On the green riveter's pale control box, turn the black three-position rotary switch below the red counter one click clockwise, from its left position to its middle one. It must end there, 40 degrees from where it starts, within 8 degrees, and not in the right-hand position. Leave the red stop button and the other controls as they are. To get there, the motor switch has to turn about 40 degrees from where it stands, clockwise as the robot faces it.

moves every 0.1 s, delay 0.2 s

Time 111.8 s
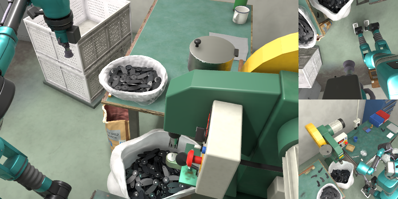C547 R445616401500600500474500404040e426584332

hold
R503502497498499497500
R507505493496497493500
R511508487493496490500
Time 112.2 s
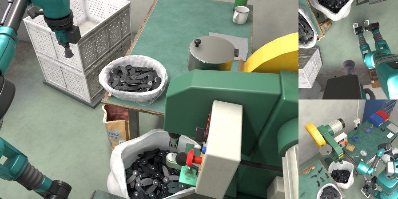C547 R445616401502600499474499403040e426584332

R516511482492496487500
R520513480491495486500
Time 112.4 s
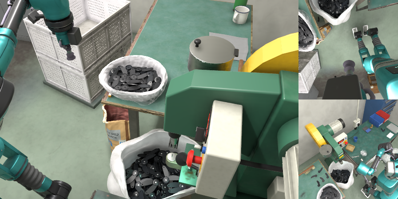C547 R448618398509599494477496403040e426584331

R522514478491495486500
R523514477491495486500
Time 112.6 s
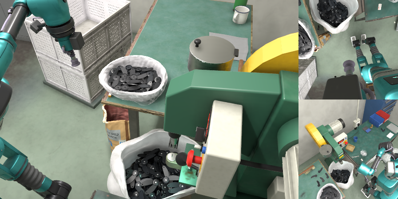C547 R452621394521597488480492402040e426583329

R524514477491495486500e506505486
R525514478490495485500e508508487
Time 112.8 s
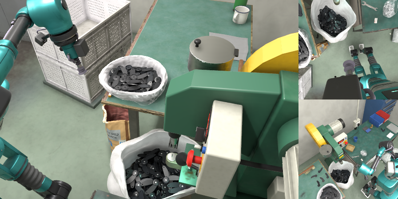C547 R457624388531593483483488402040e426583325

R525513478490495485500
R525513478491495486500
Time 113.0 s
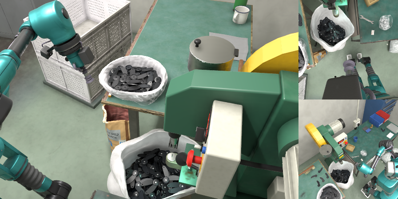C547 R463627383542588477485482403040e428585322

R526512479491495486500
R527512479491495486500e506507489
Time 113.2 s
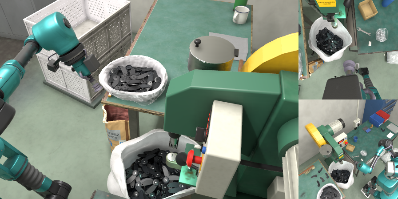C547 R469630379553581473486477404040e429586320

R527512480491495486500e510513487
R528511480491494485500e509512489
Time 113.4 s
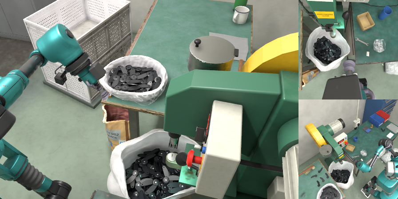C547 R475633374562573470487471405040e430587317

R529510481491494485500
R529509482491495486500
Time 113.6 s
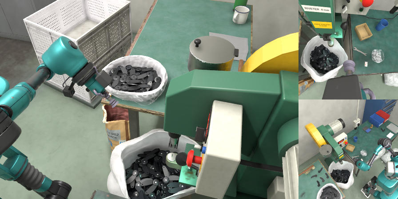C547 R481635369571563468488466407040e432590315

R530508482491495486500
R531507483491495485500
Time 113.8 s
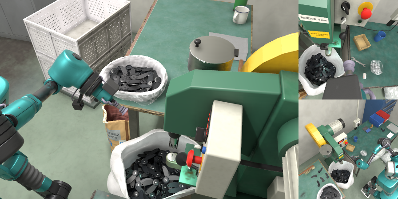C547 R487638365578553467488461409040e434592313

R531507484491495485500e504507499
R532506485491495485500
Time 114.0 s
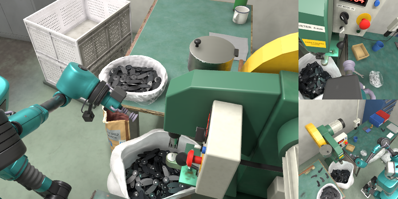C547 R494639361585541467487456411040e435594312

R532504486491494486500e510519495
R531503488491494486500e512525490
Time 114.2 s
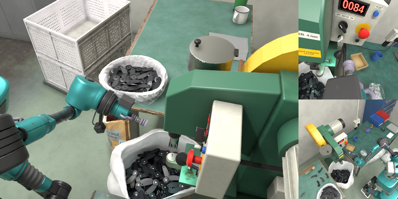C547 R502641358590529468484452414040e436596312

R528502489491495486500e511525492
R522501492492496487500e509523494
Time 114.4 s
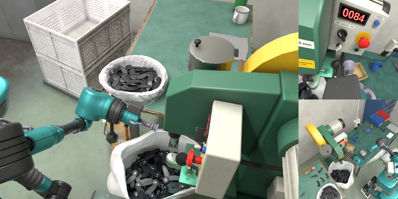C547 R509641355594517470483447417040e439601310

R516501495494496491500e506517495
R509501497497498495500e503509497
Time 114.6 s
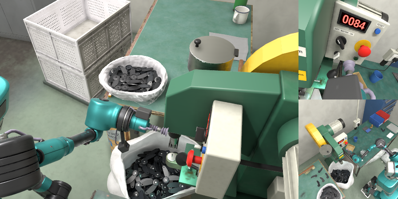C547 R514642353596506472480444420040e441606309

R503499500499499498500
R500500501
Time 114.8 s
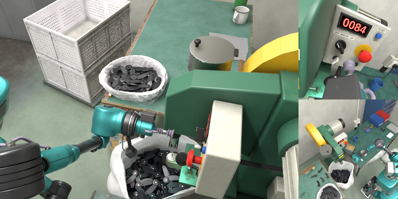C547 R516642353596501474479443421040e441609308

hold
hold
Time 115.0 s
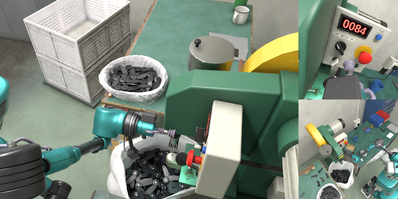C547 R516642353597500474479442421040e441609308

R505501498e502507499
R514502495e504514494
R519503492e505518493
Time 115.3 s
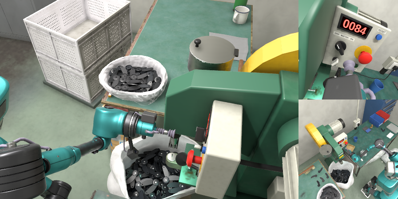C547 R517642353597500474479442421040e442610308

R520504491e505520494
R518504492e505521495
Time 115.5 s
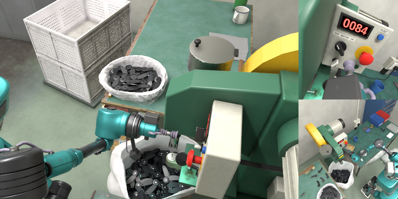C547 R520642351597500474479443421040e443614306

R517500494500500499500e503517497
R516501496e503514501
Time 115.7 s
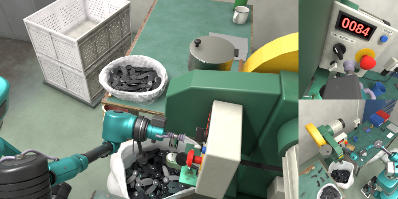C547 R525643349597501474479443421040e444618305

R515501497
R511501499
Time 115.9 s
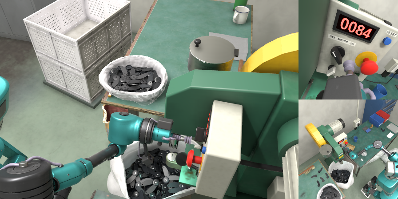C547 R529643348596500474479443421040e444622305

R506504502
R502505503
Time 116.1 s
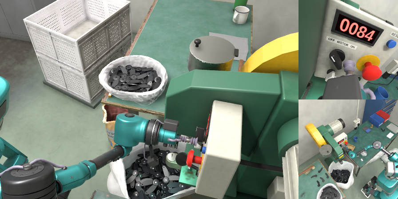C547 R532643348596500474478443421040e445623306

R501506504
R502507504
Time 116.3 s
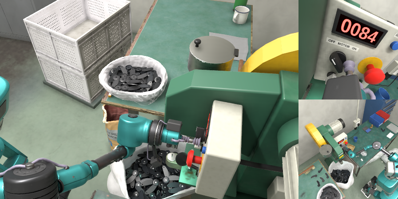C547 R533644348597500474478443421040e445624307

R501508504
R501509503e501511501
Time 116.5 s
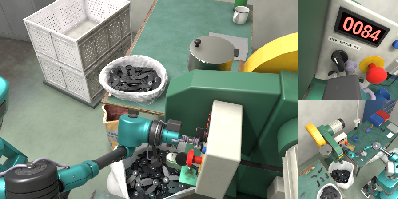C547 R533645348597500474478443421040e445625308

R501507502e500513498
R500505501
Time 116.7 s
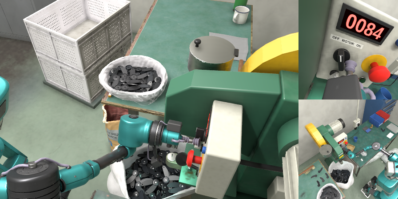C547 R533647349597500474479443421040e445627308

hold
hold
